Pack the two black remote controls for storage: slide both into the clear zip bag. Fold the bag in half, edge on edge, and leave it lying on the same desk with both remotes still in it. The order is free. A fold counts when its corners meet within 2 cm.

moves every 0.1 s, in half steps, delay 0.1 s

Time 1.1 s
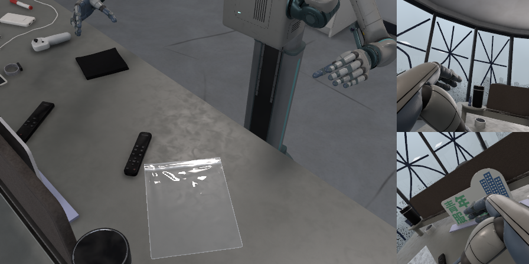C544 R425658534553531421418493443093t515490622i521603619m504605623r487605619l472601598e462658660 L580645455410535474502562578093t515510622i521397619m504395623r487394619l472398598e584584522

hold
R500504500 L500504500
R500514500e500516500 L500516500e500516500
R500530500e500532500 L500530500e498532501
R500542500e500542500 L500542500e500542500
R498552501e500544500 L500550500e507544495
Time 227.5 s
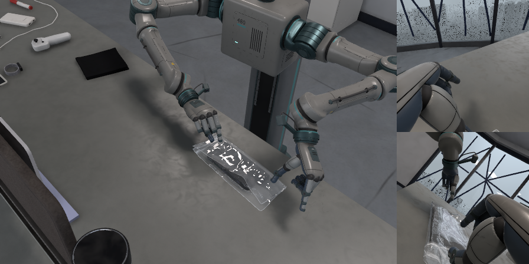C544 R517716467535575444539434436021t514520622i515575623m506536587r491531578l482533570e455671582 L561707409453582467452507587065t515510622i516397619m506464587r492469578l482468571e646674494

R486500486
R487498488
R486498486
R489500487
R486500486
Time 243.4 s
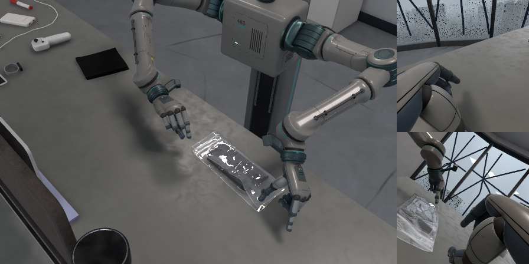C544 R494710465535576444539435435021t515520622i515575623m506536587r491531578l482533570e459656584 L554715401453582467452508587065t515510622i516397619m506464587r492469578l482468571e637666489

L525484509497500508500
L520488507
L515494505499500503500
L506498504499500503500
hold
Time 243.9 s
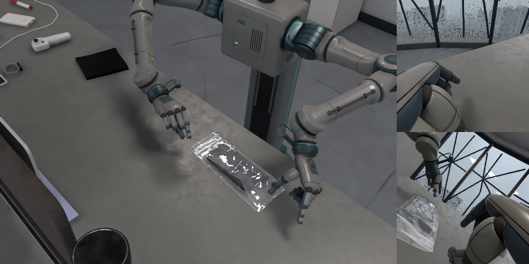C544 R494710465534576444539435435021t515520622i515575623m506536587r491531578l482533570e458656584 L560711403449579465452507587065t515510622i516397619m506464587r492469578l482468571e644673492

hold
hold
R497492503t500488500i500512499 L503494497
R492484507t500480500i500523497 L505484496
R485472517t500475501i501526496 L509472494
R481464523t500480499 L512464493500502500500
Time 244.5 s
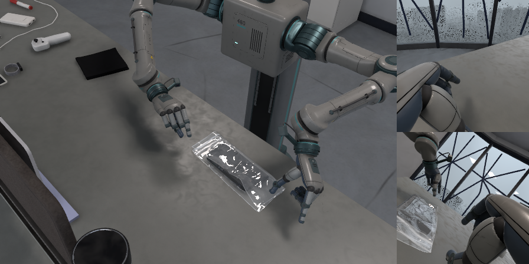C544 R493708466534576444539435435043t515506622i515591622m506536587r491531578l482533570e458654586 L560709403449578465452507587065t515510622i516397619m506464587r492469578l482468571e644673493

R476458527501504497500 L517452495497504499500
R475456529502508493500t500494499 L521446498494506496500
R477462529503514490500 L526442500493512492500
R479470528505518485500 L532442505490516491500
R482478524505524481500 L536444509487520488500
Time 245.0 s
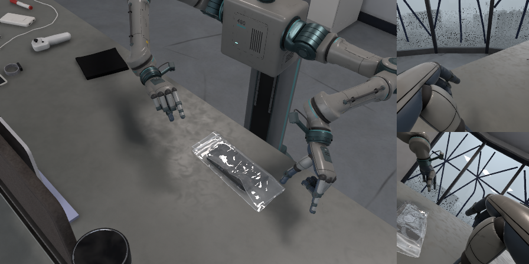C544 R487697474534574443530434432065t515490622i516603619m506536587r491531578l482533570e456649598 L566695402449579465459513590065t515510622i516397619m506464587r492469578l482468571e648679496

R484484524505528479500 L537446513486524486500e521544520
R488490518504524483500 L530456512489520487500e516524518
R491494514505518485500 L524468508492516490500e512516515
R497496510504514488500 L519472505491514493500e509514512
R498496512504514488500 L520474507493514492500
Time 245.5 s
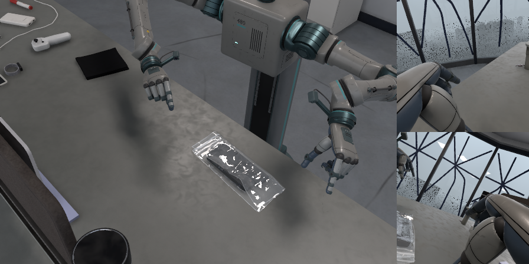C544 R483694478534572439506434425065t515490622i516603619m506536587r491531578l482533570e451656607 L574684405451580466476525594065t515510622i516397619m506464587r492469578l482468571e652686499

R491494514504516488500 L518476508493512494500
R483492517504520488500e488592524 L516476507493510494500
R484490515503520486500e495564519 L515478505493510494500
R485488517503524481500 L515480505496510495500
R487486520505528479500 L512484504497508497500
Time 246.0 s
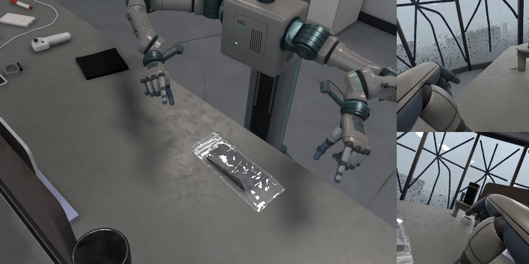C544 R481692482532570436483438424065t515490622i516603619m506536587r491531578l482533570e446682616 L579677407452581466489533594065t515510622i516397619m506464587r492469578l482468571e653689502

R485484523504530477500 L505492502497504497500
R485484521505530479500
R485486521506532478500 L500500500
R487488522506530478500
R487488522506530478500
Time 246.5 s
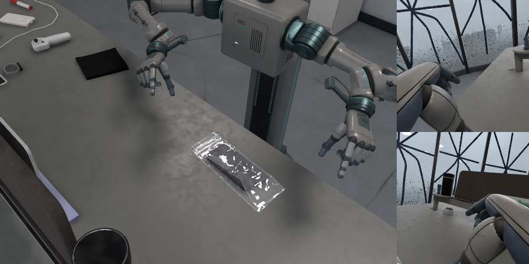C544 R476688488527567431449449431065t515490622i516603619m506536587r491531578l482533570e446684620 L580675407453581466493535593065t515510622i516397619m506464587r492469578l482468571e653690502

R485486523506530478500
R485486523506530478500e501494497
R485486523506530478500
R487486522506530478500
R487486520506530478500
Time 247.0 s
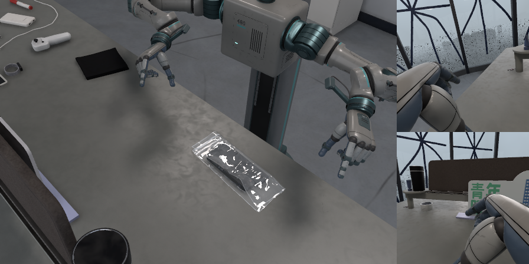C544 R472684495521565427422466447065t515490622i516603619m506536587r491531578l482533570e446682620 L580675407453581466493535593065t515510622i516397619m506464587r492469578l482468571e653690502

R487486520506530478500
R487486522508530477500
R487486522508530477500
R487486520506530478500
R488488518505528481500
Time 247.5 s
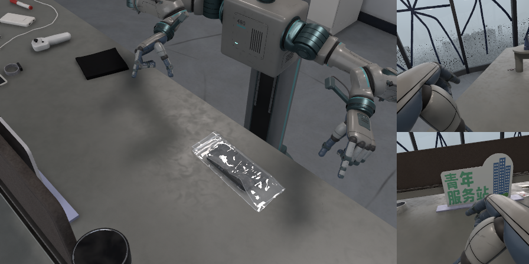C544 R468680500515566426407485468065t515490622i516603619m506536587r491531578l482533570e446677618 L580675407453581466493535593065t515510622i516397619m506464587r492469578l482468571e653690502

R489490515506524483500
R492492512504516488500
R495494509503510492500
hold
hold
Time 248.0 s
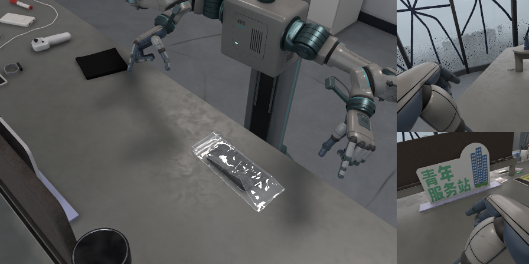C544 R465678504510567426401500486065t515490622i516603619m506536587r491531578l482533570e447672616 L580675407453581466493535593065t515510622i516397619m506464587r492469578l482468571e653690502

R500500500500500500500
Re500504496
R500500500
hold
hold
